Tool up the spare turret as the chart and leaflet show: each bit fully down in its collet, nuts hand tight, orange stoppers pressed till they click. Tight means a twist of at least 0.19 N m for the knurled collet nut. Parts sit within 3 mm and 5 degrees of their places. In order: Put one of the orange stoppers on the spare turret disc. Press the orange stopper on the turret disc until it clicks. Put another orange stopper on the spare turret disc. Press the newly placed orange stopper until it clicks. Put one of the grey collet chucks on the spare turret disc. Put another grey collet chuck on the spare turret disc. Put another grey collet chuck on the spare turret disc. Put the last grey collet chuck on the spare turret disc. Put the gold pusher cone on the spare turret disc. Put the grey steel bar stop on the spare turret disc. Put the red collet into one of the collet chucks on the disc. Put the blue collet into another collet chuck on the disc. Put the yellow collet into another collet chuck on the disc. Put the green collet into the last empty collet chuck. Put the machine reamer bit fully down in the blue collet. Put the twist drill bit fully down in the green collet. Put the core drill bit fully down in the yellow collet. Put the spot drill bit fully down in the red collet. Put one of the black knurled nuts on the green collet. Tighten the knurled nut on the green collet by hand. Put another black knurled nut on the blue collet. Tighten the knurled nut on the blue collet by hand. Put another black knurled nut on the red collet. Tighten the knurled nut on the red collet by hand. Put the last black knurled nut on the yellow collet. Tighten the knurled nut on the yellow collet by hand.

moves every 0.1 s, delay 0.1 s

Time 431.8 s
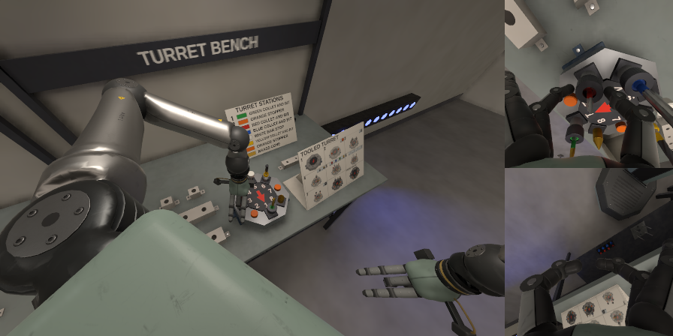C550 R599636264494600500400494502018t500481629i523602629m500517631r477602629e640536207 L489655341500600501511499599046t500533645i523397629m500470646r477398629e423551348 E532550

hold
L499500499
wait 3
Lt500497500m500503500
L500499499500501500500t500495500m500505500
L499499499500504500500t500495500
L499499500500509500500t500495500m500504500
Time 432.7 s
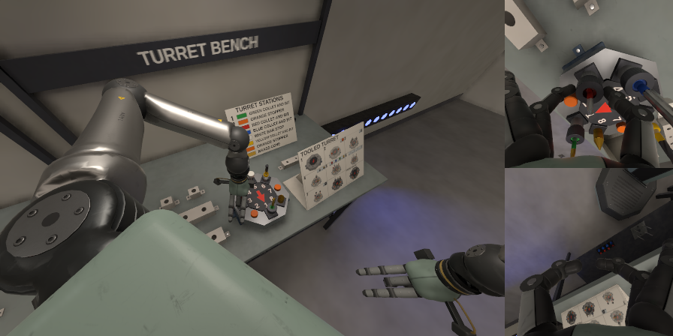C550 R599636264494600500400494502018t500481629i523602629m500518631r477602629e640536207 L489655341500600501513499599040t500530645i523397629m500473646r477398629e423551348 E532550

L499500499500523500500t500493498i500501501m500509498r500501501
L500500499500538500500t500481493i500505504m500528489r500504503e502496502
L500499499500546500500t500470488i500506505m500543478r500506505
L500499499500547500500t500472488i500506505m500541479r500506505
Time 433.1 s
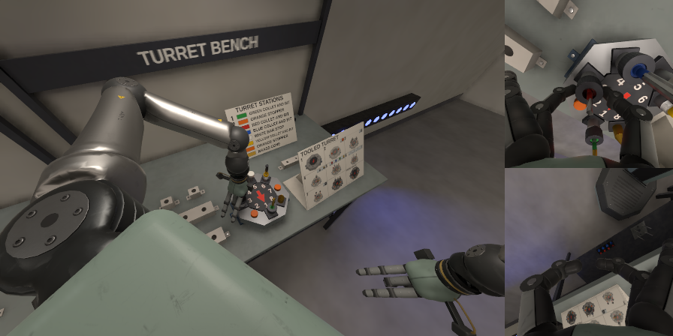C550 R599636264494600500400494502018t500481629i523602629m500517631r477602629e640536207 L489655341500600501560499580035t500527644i523401632m500475646r477401632e423550348 E532550

L499499499500546499500t500472489i500506505m500540480r500506505
L499499499500548499500t500474490i500506505m500538482r500507505e500494500
L499499499500547500500t500475491i500507505m500536483r500507504
L500499499501547500500t500476491i500507504m500535484r500507504
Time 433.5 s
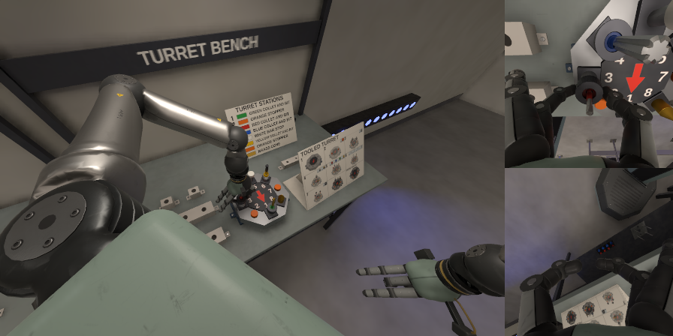C550 R599636264494600500400494502018t500481629i523602629m500518631r477602629e640536207 L489655341501600500595499531034t500527644i523407637m500475646r477408637e423549347 E532550

L500499499500547500500i500504503r500507504
L499499499500547500500t500477492i500505503m500534485r500506503
L499499499500546500500r500506503e502495501
L499499499500543500500i500502501r500505503
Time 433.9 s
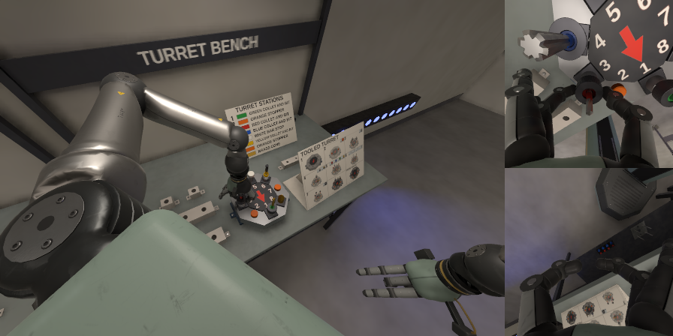C550 R599636264494600500400494502018t500481629i523602629m500518631r477602629e640536207 L489655341501600500589499455034t500527644i523415642m500475646r477417642e424547348 E532550

L499499499500527500500i500501501
L499499499500510499500i500502501r500504502
Li500501500
L499499499500500500500i500498499
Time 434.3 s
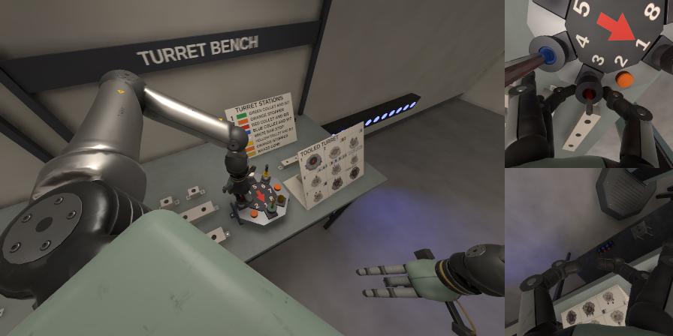C550 R599636264494600500400494502018t500481629i523602629m500517631r477602629e640536207 L488655341501600500575499434034t500527644i523417643m500475646r477421644e424547348 E532550

Li500501500r500501501
Lt500483494m500526490
Lt500494499i500502501m500509498
L499499499500499500500t500501500m500500501r500500499
L499499499500496500500m500499500
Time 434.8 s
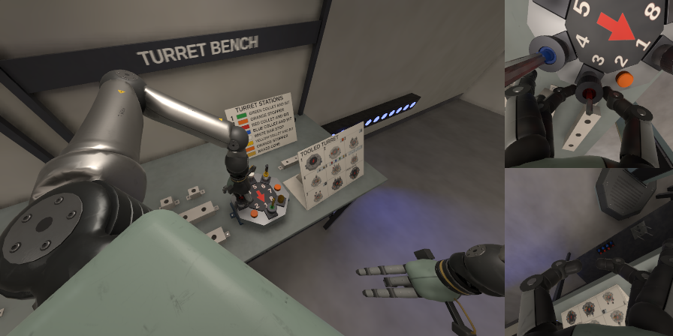C550 R599636264494600500400494502018t500481629i523602629m500517631r477602629e640536207 L488655341501600500576500435036t500528645i523417643m500475646r477422645e424547348 E532550

L500499499500491500500r500499499
L500499499500476499500t500500499m500500499e501499500
L500499500500462499500t500503500i500499499m500497500r500498499
L499499499500455500500m500497500
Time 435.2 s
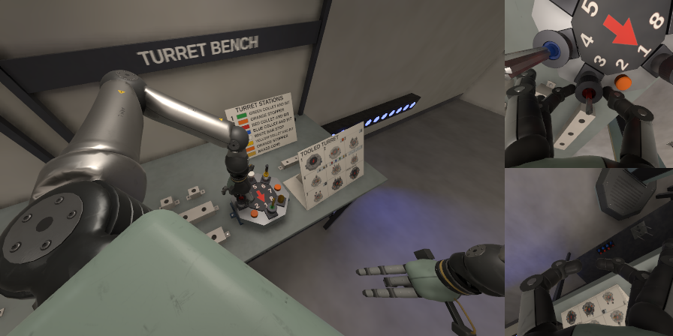C550 R599636264494600500400494502018t500481629i523602629m500518631r477602629e640536207 L489655341501600500590499457040t500530644i523417643m500472646r477421644e424547348 E532550

L499500499500454500500t500503500
L500500499500453500500t500501500i500493496r500493497
L500499499500453500500i500488492r500486493
L500499500501454500500i500487491m500499500r500483490e502502501
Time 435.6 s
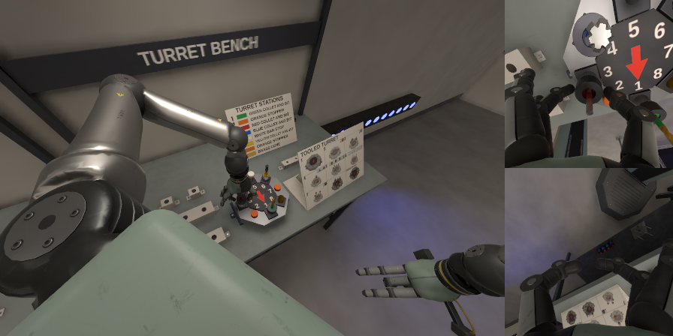C550 R599636264494600500400494502018t500481629i523602629m500518631r477602629e640537207 L489656341501600500597499525045t500532645i523412640m500470646r477416642e423550348 E532550

L499500499500454500500i500489492r500486490
L500499499500453500500i500492494r500491493
L499499499500454500500r500494495
L500499499500454500500i500498498e503502501
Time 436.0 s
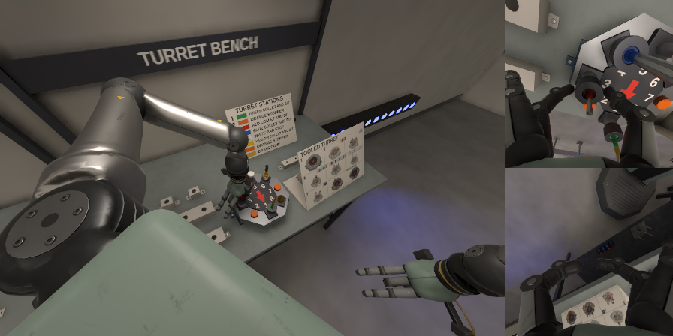C550 R599637264494600500400494502018t500481629i523602629m500517631r477602629e640537207 L489656341501600501565499576045t500532645i523400631m500469646r477401632e423551347 E532550

L500500499500457500500
L500499499500472500500i500498498
Li500497497
hold
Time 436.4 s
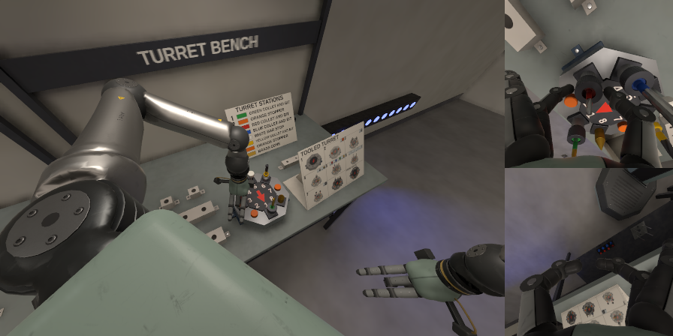C550 R599636264494600500400494502018t500481629i523602629m500518631r477602629e640536207 L489655341501600501512499599045t500532645i523400631m500469646r477398629e423551347 E532550

hold
Lt500497500i500498498m500503500
L499499499500501500500t500496500m500505500
L499499499500504500500t500496500
L500500499501509500500t500496500m500504500
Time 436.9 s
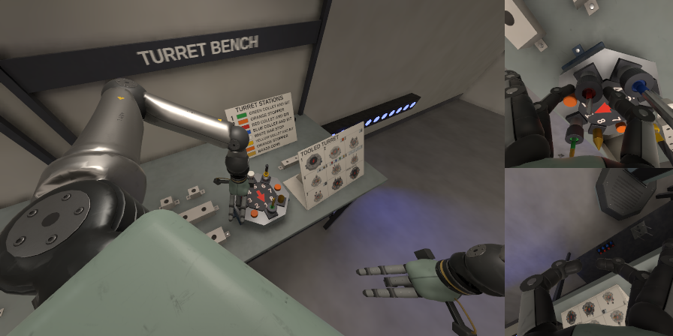C550 R599636264494600500400494502018t500481629i523602629m500517631r477602629e640536207 L489655341500600501512499599040t500530645i523400632m500472646r477398629e423551347 E532550

L500500499501524500500t500501500m500501500
L499499499500538500500t500488497i500499499m500519494r500502502e501495501
L499499500500545500500t500475491i500501501m500537484r500506505
L500499500500547500500t500466485i500504504m500547473
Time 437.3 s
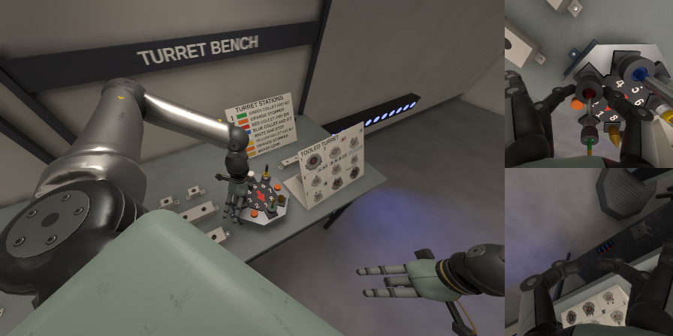C550 R599636264494600500400494502018t500481629i523602629m500517631r477602629e640536207 L489655341501600501544499590037t500529645i523401632m500474646r477398630e423551348 E532550

L500499500500547500500t500469486i500506505m500544475r500506505
L499499500500547500500t500471488i500507505m500543478r500506505e503495501
L499499499500547500500t500473489i500506505m500541479r500507505
L499499499500547500500t500474490i500505503m500540481r500507505
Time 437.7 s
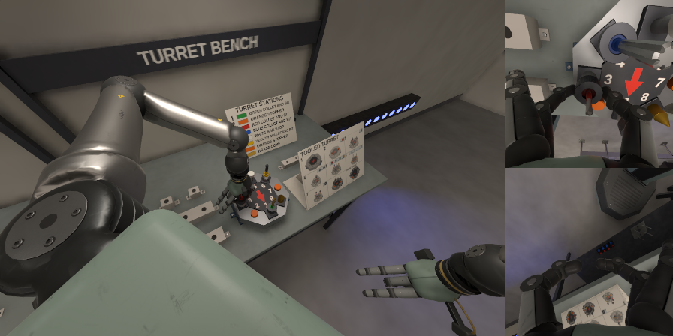C550 R599636264494600500400494502018t500481629i523602629m500517631r477602629e640536207 L489655341501600500595499531034t500527644i523408638m500475646r477406636e424549348 E532550

L499499499500547500500t500475491m500539482
L499499499500547500500m500538482r500504503e502495501
L499499499500546499500t500476491m500537483r500502501
L499499500500543500500
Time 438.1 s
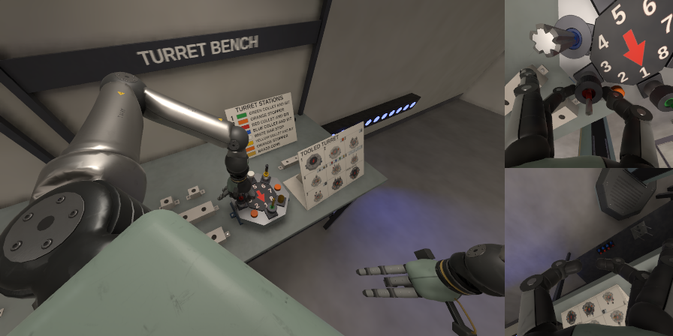C550 R599636264494600500400494502018t500481629i523602629m500517631r477602629e640536207 L489655341501600500595499470034t500527644i523416643m500475646r477412640e424548348 E532550

L499499499500528500500r500499499
hold
Lm500536484
hold
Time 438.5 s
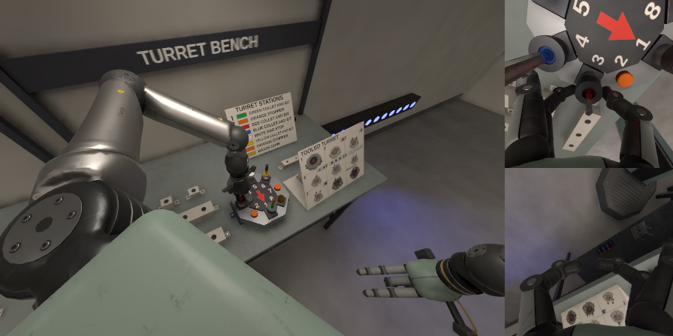C550 R599636264494600500400494502018t500481629i523602629m500518631r477602629e640536207 L488655341501600500575499434035t500527644i523417643m500475646r477416643e424547348 E532550

Lt500482494i500496497m500528489r500496498
Lt500494499i500498499m500510498r500499499
L500499499500499500500t500501500i500499500m500500501r500501500
L500499499500497500500m500499500e502497501
L500499500500491500500e503497501
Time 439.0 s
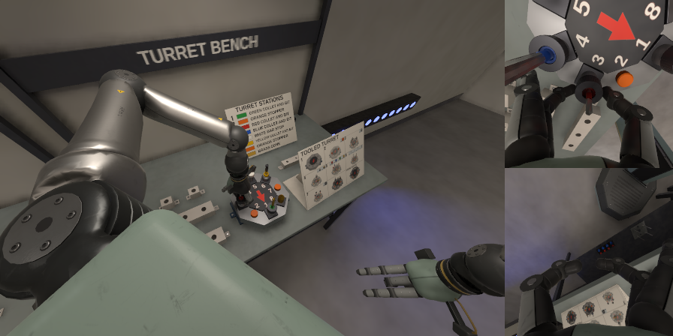C550 R599636264494600500400494502018t500481629i523602629m500517631r477602629e640536207 L489655341501600500576500435038t500529645i523416643m500473647r477416643e425546348 E532550

L500500500500476500500t500501499m500500499r500498499
L499500499500462500500t500503500i500497498m500497500r500496498
L499499499500454500500t500504500m500497500
L499499499500453500500i500498499
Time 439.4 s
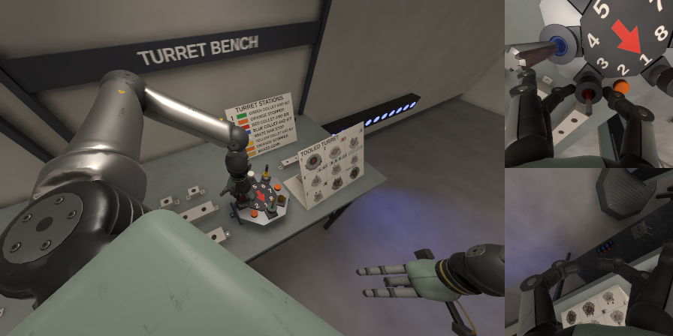C550 R599636264494600500400494502018t500481629i523602629m500517631r477602629e640536207 L489655341501600500593499463041t500530644i523416643m500471646r477414642e424547348 E532550

Re500499501 L499499499501453500500t500501500i500493496r500495497e500502500
L499500498501453500500i500490493r500490493
L500499499500454500500t500500501i500490492
L500499499500453500500i500494495r500494495
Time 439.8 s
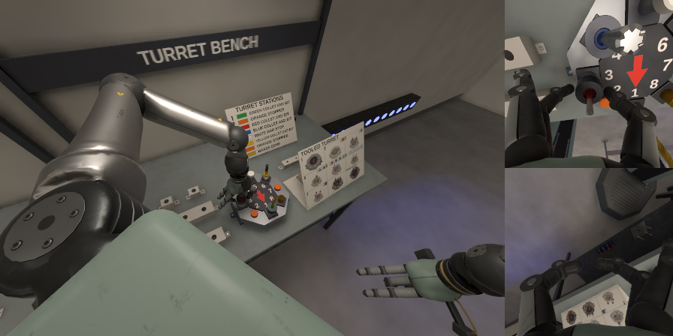C550 R599636264494600500400494502018t500481629i523602629m500517631r477602629e640536207 L488655341501600501591499540045t500532644i523408638m500469647r477406637e423549348 E532550

L500499500501453500500i500496497r500495496e502502501
L499500499500453500500i500495496
L500500499500453499500i500496497
L499500499500457500500i500496497r500496496
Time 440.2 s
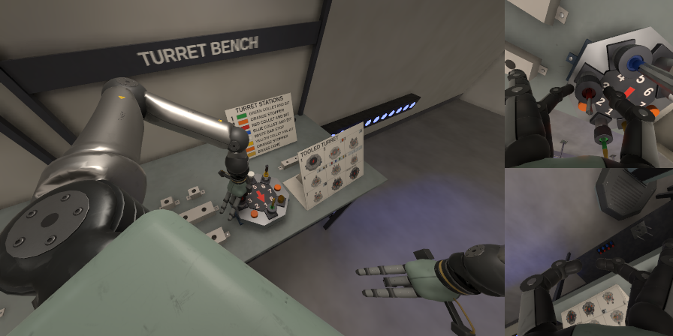C550 R599637264494600500400494502018t500481629i523602629m500518631r477602629e640536207 L489656341501600501550499586045t500532645i523405636m500469647r477402633e423551348 E532550

L500499499500473500500i500496497r500497497e503500501
L500499499500490500500i500496496r500497497
Li500496496
hold
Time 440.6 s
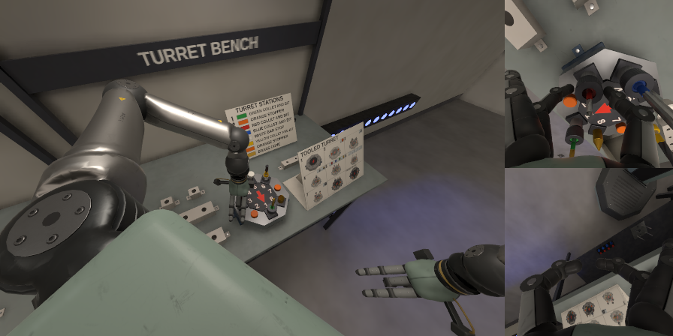C550 R599637264494600500400494502018t500481629i523602629m500517631r477602629e640536207 L489656341500600501511499599045t500532645i523401632m500469647r477401632e423552348 E532550

Lt500498500i500497498m500502500
Lt500495500m500505500
L499499499500501500500t500495500
L499499499500504500500t500495500m500505500
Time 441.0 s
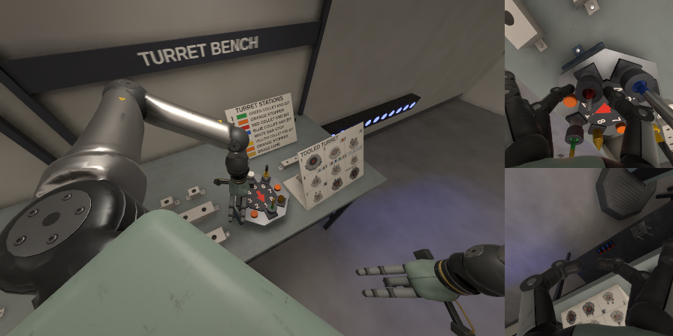C550 R599637264494600500400494502018t500481629i523602629m500518631r477602629e640536207 L489656341500600501511499599040t500530645i523397629m500472647r477401632e423552348 E532550

L499499499500509500500t500494498i500501501m500509498r500497497
L499499499500524500500t500482494i500504503m500526490r500500499
L500499499500539500500t500472488i500506505m500540480r500503502
L500499499500545500500t500474489i500506505m500537482r500505504e503497501
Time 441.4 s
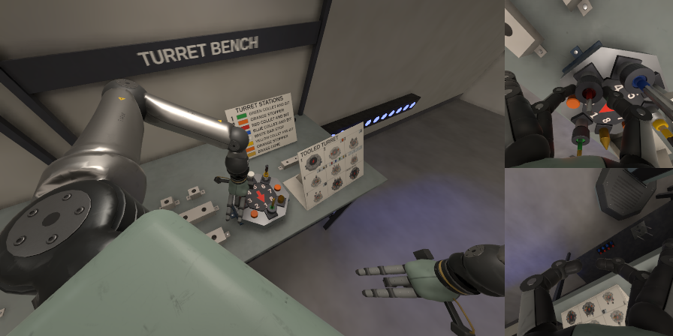C550 R599637264494600500400494502018t500481629i523602629m500517631r477602629e640536207 L488656341500600501537499593035t500527645i523400631m500475646r477403634e423552347 E532550

L500499499500546500500t500474490i500506505m500536483r500504503
L499499499500547500500t500476491i500506505m500535484r500503502e502496501
L499498499500547499500i500507505m500535485r500502501
L499498499501546499500t500477492i500506504m500534485
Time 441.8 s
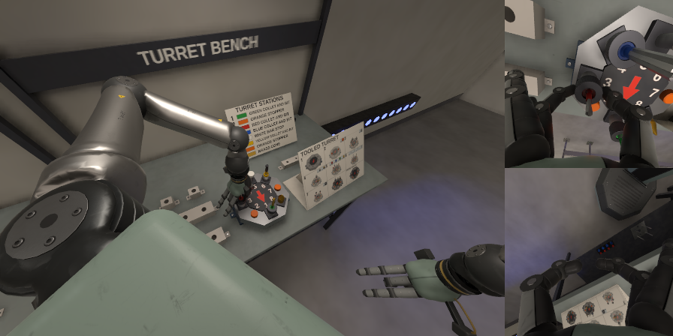C550 R599636264494600500400494502018t500481629i523602629m500518631r477602629e640536207 L489655341501600500584499555034t500527644i523406636m500475646r477410640e424550348 E532550

L500499499501546500500r500499499e505494502
L500499499500547500500i500504502m500533486
L500499499500547500500t500478492i500504502
L499498499500547500500i500504502
